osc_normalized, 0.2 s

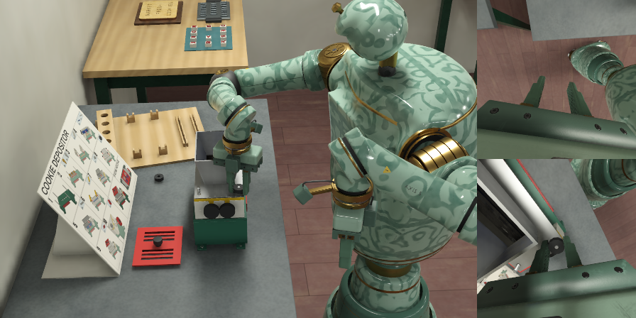R 382 -110 165, 0 0 -100, -80 60 0, 26. L 312 349 327, -1 0 -100, -52 -85 0, 42. Base. Camera 733 1142 1125, -23 -80 -56, -96 29 -2

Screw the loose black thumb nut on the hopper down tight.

[0.000, 0.000, 0.000, -0.002, 0.001, 0.478, 0.25, 0.000, 0.000, 0.000, 0.000, 0.000, 0.000, 0.23, 0.000, 0.000, 0.000]
